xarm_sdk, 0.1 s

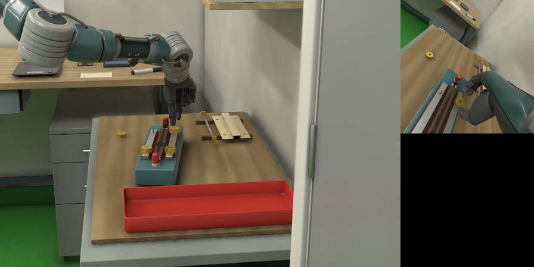R 527 -157 110, 1 0 -100, 19 98 0, 34, tips 15 22 124, 24 71 126, 6 72 126, -10 40 66, -22 39 59. Base. Camera 415 -1785 623, 10 94 -32, 99 -11 0
arm.set_servo_cartesian([526.5, -156.7, 109.8, -179.9, 0.4, 169.0])
arm.set_gripper_position(305)
arm.move_thumb(14.8, 22.1, 124.4)
arm.move_index(23.6, 71.5, 125.8)
arm.move_middle(6.4, 71.7, 125.5)
arm.move_ring(-10.2, 40.4, 66.2)
arm.move_little(-21.6, 38.9, 59.4)
base.move(0.0, 0.0, 0.0)

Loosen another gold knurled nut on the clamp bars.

arm.set_servo_cartesian([525.9, -156.4, 109.6, -179.8, 0.5, 148.3])
arm.set_gripper_position(307)
arm.move_thumb(14.8, 21.9, 124.4)
arm.move_middle(6.4, 71.8, 125.5)
arm.move_ring(-10.4, 40.6, 65.9)
arm.move_little(-20.9, 38.8, 59.2)
base.move(0.1, 0.0, 0.0)
